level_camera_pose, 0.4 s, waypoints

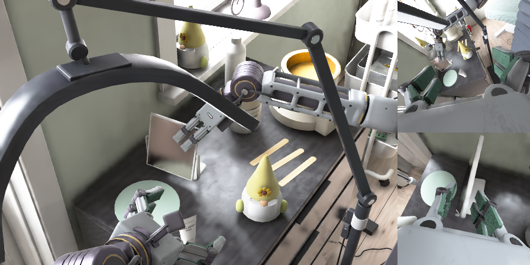R -43 926 979, -61 79 4, 44 30 84, 45. L -34 662 502, 44 51 73, 76 22 -61, 112. Camera 1064, -1 68 73, 100 2 0
R489731495439579504544530584045 L492666376544551573576522439112

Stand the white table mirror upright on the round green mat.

R489731495439579504544530584000
